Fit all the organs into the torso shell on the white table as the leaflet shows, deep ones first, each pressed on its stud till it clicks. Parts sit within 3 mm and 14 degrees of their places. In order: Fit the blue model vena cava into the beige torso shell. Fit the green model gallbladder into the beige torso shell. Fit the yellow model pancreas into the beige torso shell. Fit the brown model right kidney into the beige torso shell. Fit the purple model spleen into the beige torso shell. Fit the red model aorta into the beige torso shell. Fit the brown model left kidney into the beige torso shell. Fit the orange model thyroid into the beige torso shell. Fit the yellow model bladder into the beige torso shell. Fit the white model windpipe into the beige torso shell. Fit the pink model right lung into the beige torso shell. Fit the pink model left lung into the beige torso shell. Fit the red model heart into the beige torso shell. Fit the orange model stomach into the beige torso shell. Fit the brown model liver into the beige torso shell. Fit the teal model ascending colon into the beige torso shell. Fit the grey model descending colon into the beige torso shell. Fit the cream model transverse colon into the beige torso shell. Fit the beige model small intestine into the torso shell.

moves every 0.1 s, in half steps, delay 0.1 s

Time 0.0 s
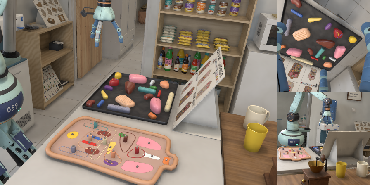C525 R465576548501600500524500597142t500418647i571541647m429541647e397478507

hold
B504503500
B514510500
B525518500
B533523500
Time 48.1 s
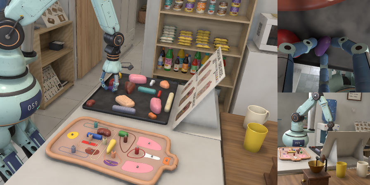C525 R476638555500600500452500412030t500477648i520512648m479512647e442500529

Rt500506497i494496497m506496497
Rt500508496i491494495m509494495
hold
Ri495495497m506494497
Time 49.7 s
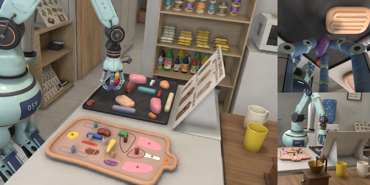C525 R479625524500600501521501402026t500477647i516510646m482512646e434490512

R511500378500414500500t500509496
R511500378498414499500i501495499
R513500378498414499500
R513502378498414499500
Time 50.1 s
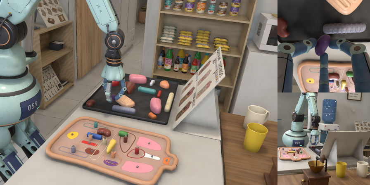C525 R482625494500600501581500441026t500476647i516510645m482511646e434490497

R513502378498416499500
R514502377500414500500
R512502376500414500500
R513500378498416499500
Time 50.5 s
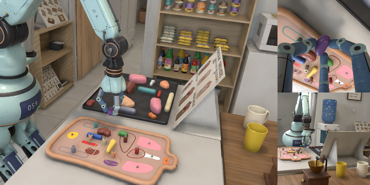C525 R484625471500600501600500493026t500476647i516510645m482511646e435492488

R514502377498414499500
R515502379498416499500
R513504378498414499500
R511508382498416499500
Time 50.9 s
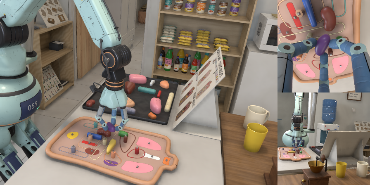C525 R487625440500600501579500561026t500476647i516510645m482511646e437500472

R511514391498424499500
R510516406498434499500
R508514432498452499500
R506510458498470499500
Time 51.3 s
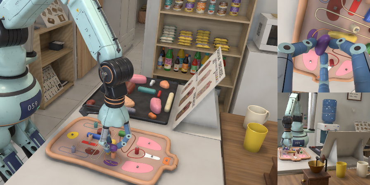C525 R489628419500600501541500591026t500476647i516510645m482511646e439508462

R505506482498486499500
Rt500509497i501497500m501494498
Rt500507497i501498500m500495499
hold
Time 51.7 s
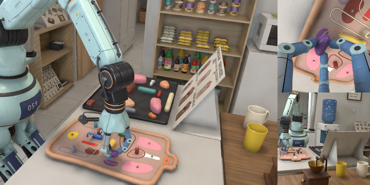C525 R490629417500600500535500594026t500476647i517510645m482511646e440510460

R500502500
R498510499t500508497m501495499
R499518497
R501522498
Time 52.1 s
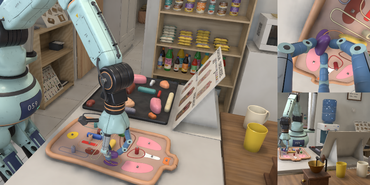C525 R489630417500600500535500594027t500476647i517510645m482511646e440510460

R500524500
R500522500
R500516500
R500512500
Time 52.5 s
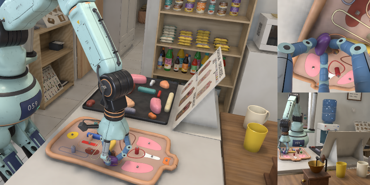C525 R489635417500600500535500594027t500476647i517510645m482511646e442513459

R500510500
R500508500
R500506500
R500506500t500508497i500496500m503494498
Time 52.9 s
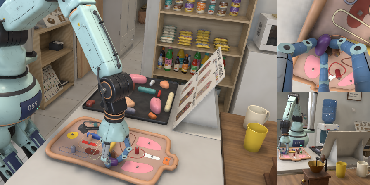C525 R490637417500600500535500594027t500477647i517510645m482511646e442514458

Rt500509497i500495500
Ri500495499m504493497
hold
Rt500506498i500496500m502495499
Rt500502499i500499500m501499500
R498502499t500499500i501501500m499501500
R498490499t500496500i503502500m497502500
R501472503t500496500i504502500m496502500
R505450512500504500500m497501500
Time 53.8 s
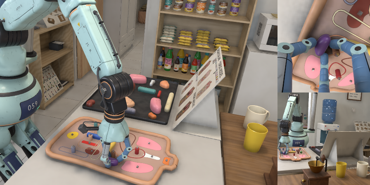C525 R490636417500600500535500594030t500475647i517512646m480513646e442514459

R510442525500508500500t500505500i498498501m503497501
R520456553502518501500t500505500i498498501m503497501
R532476582502526501500t500505500i497497501m503497500
R544490603500534500500t500503500i500499500
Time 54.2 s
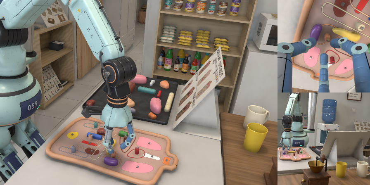C525 R492625423500600500542500591029t500476647i518511647m480512647e440507464

R548496617500540500500t500504499i495497498m505497498
R549500624501542503500t500501500i499499500m501500500
R551500625500542500500t500503499i495497498m504498498
R549500624500542500500t500499500i501500500m499500500
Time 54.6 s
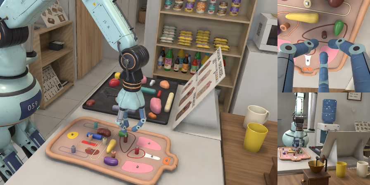C525 R502624448500600500566500575021t500480646i515509646m483509646e444504476

R549500624502542501500t500503499i497498499m504498499
R550500627500542500500t500505498i494497497m507496497
R551500625501542498500t500506498
R551500625501544498500t500498501i503502501m497502501
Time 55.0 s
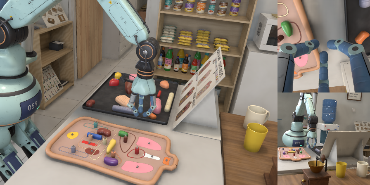C525 R515624479500600499588501547012t500484645i511506644m488507644e450506493

R551500625502544501500t500496502i506504503m494503503
R551500625502542501500
R549502624501542498500
R549504624501542498500
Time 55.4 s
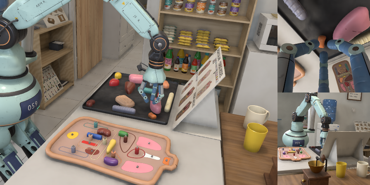C525 R526624507499600500599501516020t500481646i515509646m484509646e456513506

R548506621501542498500
R545512613500538500500
R538514596500532500500
R529514571501524498500
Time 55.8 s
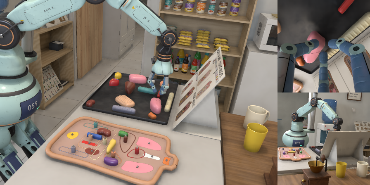C525 R535625530499600500599501489021t500481646i516510646m484509646e460522516

R518510543501516498500
R508506520
hold
hold
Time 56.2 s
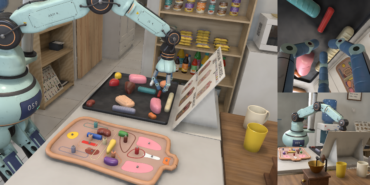C525 R539627541499600500597500476021t500481646i516510646m484509646e463530522

hold
R500520496501502498500
R498538495501504498500
R497540496
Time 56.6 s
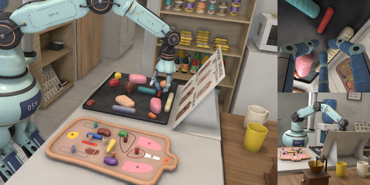C525 R539629541500600500597500475021t500481646i516510646m484509646e463530521

R499534497500502500500
R500524500
R500516500
R501508503
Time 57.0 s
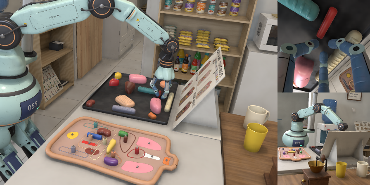C525 R539637540500600500596500474021t500481646i516510646m484509646e464534521

R503504504
R503502511
R503502515
R504500518
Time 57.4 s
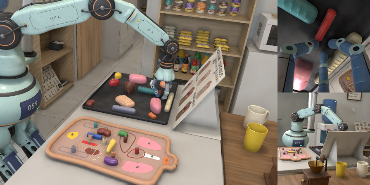C525 R540638541500600500596500474021t500481646i516510646m484509646e465535522

R504500518
R504500518
R505498516
R503494511
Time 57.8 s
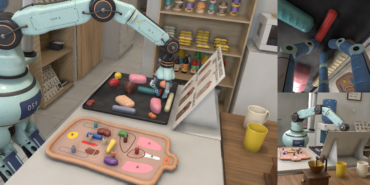C525 R541638546500600500597500474021t500481646i516510646m484509646e465538525

R500490504
R500478500
R499468502t500494500i506503500m495503500
R500468522
